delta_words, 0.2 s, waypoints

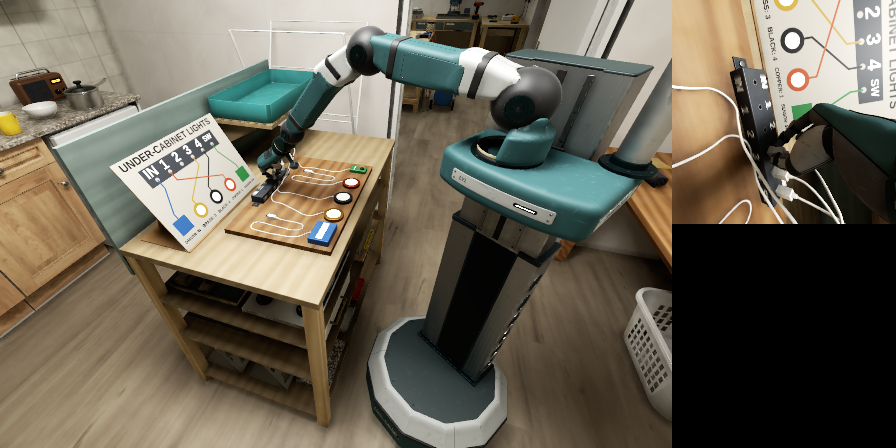R -242 575 1024, 6 87 49, -100 8 -2, 0, tips 16 37 124, 21 59 125, 7 45 62. Base. Camera 644, -1 62 78, 100 2 0

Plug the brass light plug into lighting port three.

R right 3 down 8 tipright 1 open 1t505520491i499477489m500500500 B500500500
